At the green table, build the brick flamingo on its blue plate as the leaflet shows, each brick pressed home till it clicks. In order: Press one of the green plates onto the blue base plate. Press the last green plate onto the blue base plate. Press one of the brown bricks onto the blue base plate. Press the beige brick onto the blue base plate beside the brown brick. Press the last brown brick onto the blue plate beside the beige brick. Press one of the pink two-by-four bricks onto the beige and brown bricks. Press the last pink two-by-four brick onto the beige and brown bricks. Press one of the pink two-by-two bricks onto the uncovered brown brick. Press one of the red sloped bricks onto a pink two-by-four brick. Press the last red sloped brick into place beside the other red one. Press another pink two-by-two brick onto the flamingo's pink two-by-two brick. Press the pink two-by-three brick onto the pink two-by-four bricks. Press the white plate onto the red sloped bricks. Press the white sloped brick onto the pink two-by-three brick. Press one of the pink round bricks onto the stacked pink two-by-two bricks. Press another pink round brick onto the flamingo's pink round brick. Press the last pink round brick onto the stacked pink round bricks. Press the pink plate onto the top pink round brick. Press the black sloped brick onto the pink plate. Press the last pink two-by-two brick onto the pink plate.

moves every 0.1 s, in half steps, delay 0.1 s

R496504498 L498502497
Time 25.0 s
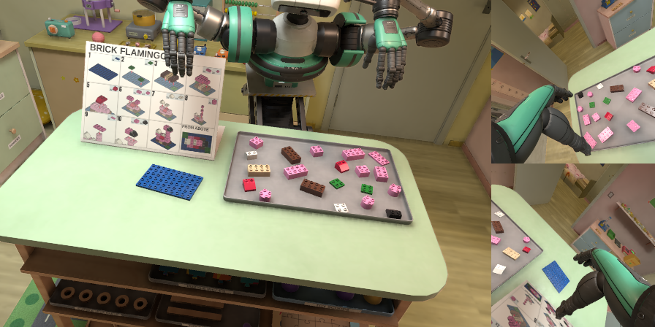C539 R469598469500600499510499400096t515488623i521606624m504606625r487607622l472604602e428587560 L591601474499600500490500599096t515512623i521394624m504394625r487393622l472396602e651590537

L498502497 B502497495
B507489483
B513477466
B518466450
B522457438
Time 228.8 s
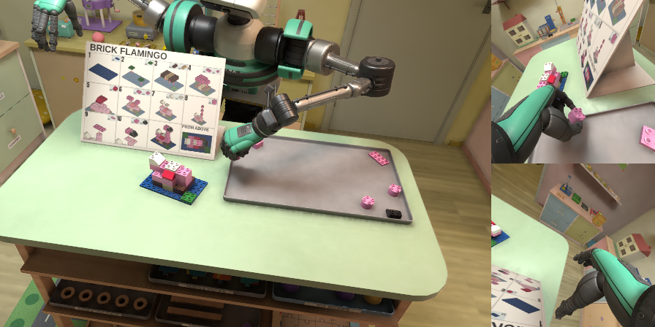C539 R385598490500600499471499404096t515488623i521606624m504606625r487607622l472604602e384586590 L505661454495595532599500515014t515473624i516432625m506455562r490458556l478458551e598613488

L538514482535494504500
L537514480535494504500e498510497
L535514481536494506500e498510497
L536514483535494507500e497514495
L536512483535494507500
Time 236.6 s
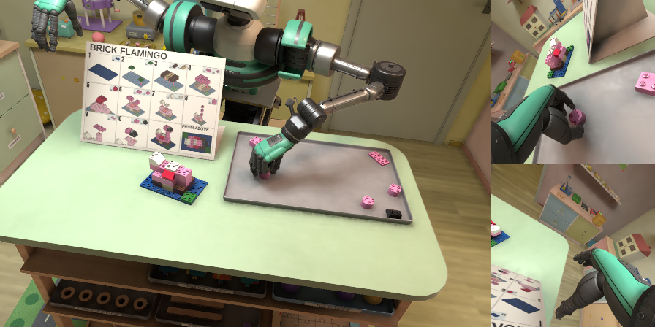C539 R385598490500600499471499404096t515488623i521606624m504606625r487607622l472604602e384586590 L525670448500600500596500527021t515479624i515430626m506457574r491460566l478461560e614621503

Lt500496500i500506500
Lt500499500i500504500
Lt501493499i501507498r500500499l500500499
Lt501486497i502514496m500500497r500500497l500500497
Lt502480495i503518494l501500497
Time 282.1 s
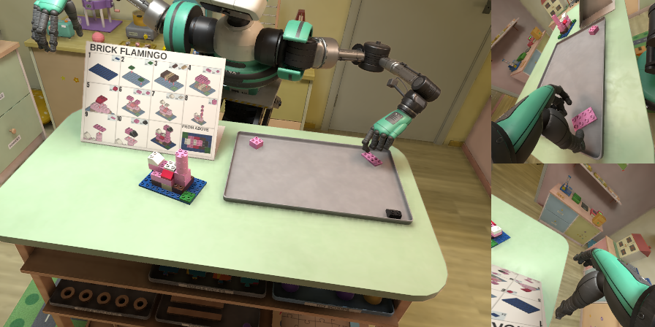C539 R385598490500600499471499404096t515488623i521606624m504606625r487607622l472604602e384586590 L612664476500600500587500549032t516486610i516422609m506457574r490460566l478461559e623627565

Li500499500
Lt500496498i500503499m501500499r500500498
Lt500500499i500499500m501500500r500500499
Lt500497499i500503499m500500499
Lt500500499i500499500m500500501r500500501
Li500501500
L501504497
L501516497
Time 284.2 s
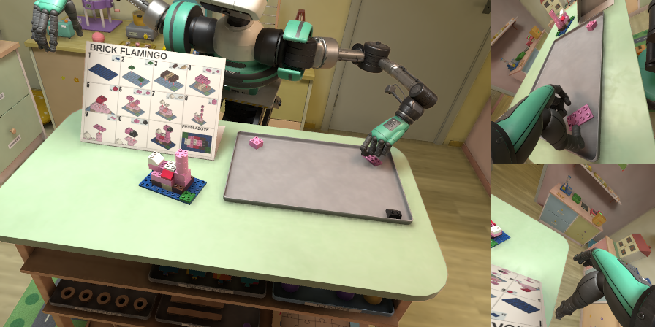C539 R385598490500600499471499404096t515488623i521606624m504606625r487607622l472604602e384586590 L612671476500600500587500549028t516483606i516423608m506457575r490460566l478461559e623628565

L501530497
L501520497
L499508498
hold
hold
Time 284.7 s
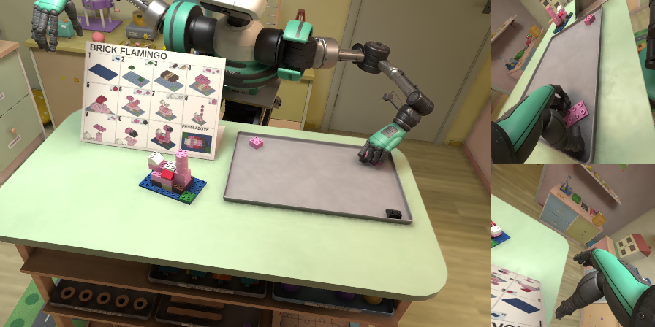C539 R385598490500600499471499404096t515488623i521606624m504606625r487607622l472604602e384586590 L612676476500600500587500549028t516483606i516423608m506457575r490460566l478461559e623628565

L499504498
L499506498
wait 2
Lt500497500i500503500
L501502497t501495500i501505500
hold
Li501505500
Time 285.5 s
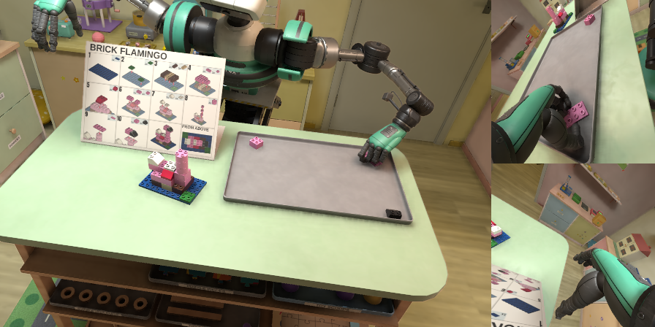C539 R385598490500600499471499404096t515488623i521606624m504606625r487607622l472604602e384586590 L612676476500600500587500549022t517479606i517428607m506457575r490460566l478461559e623628565

L499502498t500498500i500505500
Li500504500
Lt499504500i500504500
Li501504500
Li501504500
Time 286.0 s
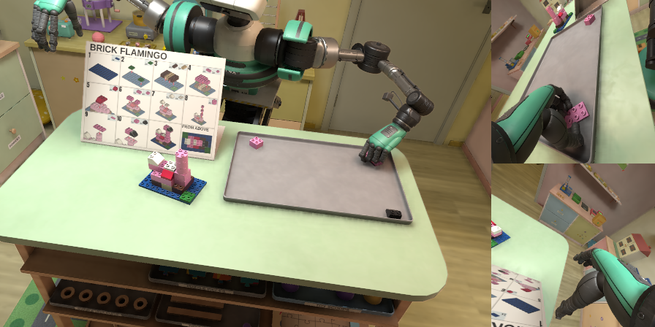C539 R385598490500600499471499404096t515488623i521606624m504606625r487607622l472604602e384586590 L612676476500600500587500549020t516480606i518434607m506457575r490460566l478461559e623628565

Lt500501500i500504500
Li500504500
Li500504500
Lt500497499i500501499m500500499
Lt501493498i501504497m500500497r500500497l501499498
Lt501489498i502508496
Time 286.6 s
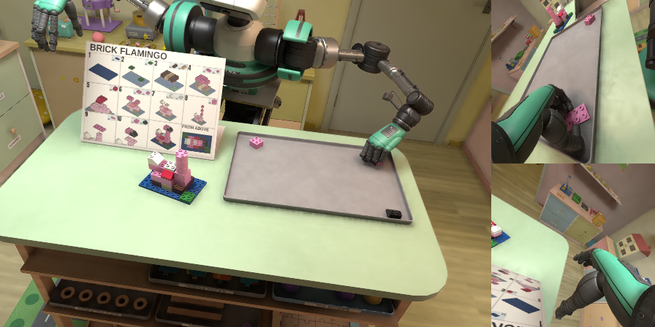C539 R385598490500600499471499404096t515488623i521606624m504606625r487607622l472604602e384586590 L612676476500600500587500549018t516480606i518437608m507457574r490460566l478461559e623628565

Li502510495m500500497r500500497l501499497
Li502512494m500500497r500500497
Lt499494497i501512494m500500497r500500497l500500498
Lm500500497r500500497l500500498
hold
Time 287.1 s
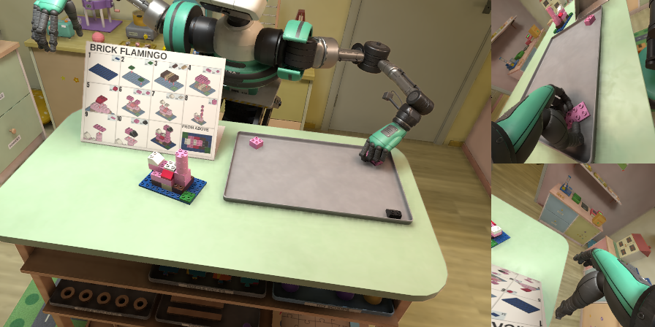C539 R385598491500600499471499404096t515488623i521606624m504606625r487607622l472604602e384586590 L612676476500600500587500549016t517477607i517435609m507456569r490460561l479460555e623628565

Lm500500497r500499497l500499498
L499500498e498510504
L499480498m500500497r500499498l500499498
L493458497
L458452485500494500500m500499498r499499498l500499498
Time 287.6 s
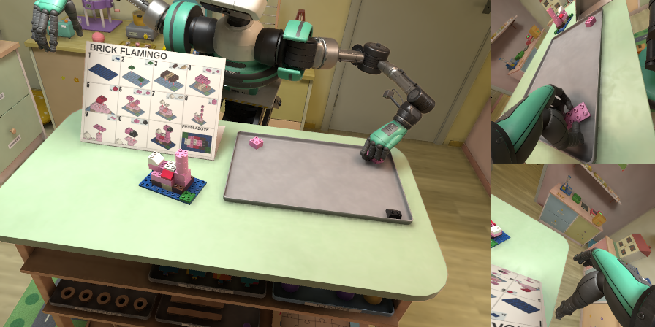C539 R385598490500600499471499404096t515488623i521606624m504606625r487607622l472604602e384586590 L612671476500600500587500549016t517477608i517435609m507456564r491458557l478459552e623628565

L419462474500488500500
L391480463500486500500
L380494460500484500500
L375496459500484500500e510488459
L373492460500484500500e511492444
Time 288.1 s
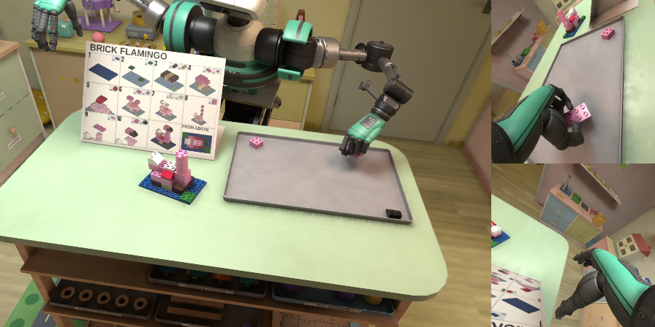C539 R385598490500600499471499404096t515488623i521606624m504606625r487607622l472604602e384586590 L585665467500600500581499559017t517477608i517435609m507455563r490458556l478458551e625625559

L375484459498484501500
L376478461498482501500
L377470460498482501500t498494496i502512494r500499500
L377466460498484501500
L380462460498484501500
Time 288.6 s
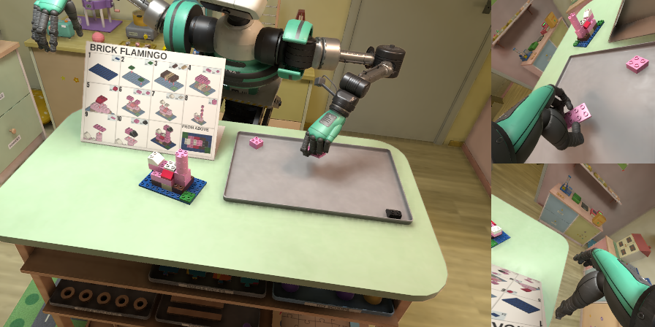C539 R385598490500600499471499404096t515488623i521606624m504606625r487607622l472604602e384586590 L557659458500600500572499569017t517477608i517435609m507455563r490457556l478458551e627621541

L381460462498484501500
L382458459498482501500
L380460460498482501500
L380462460498484501500
L378466461498484501500e417472389
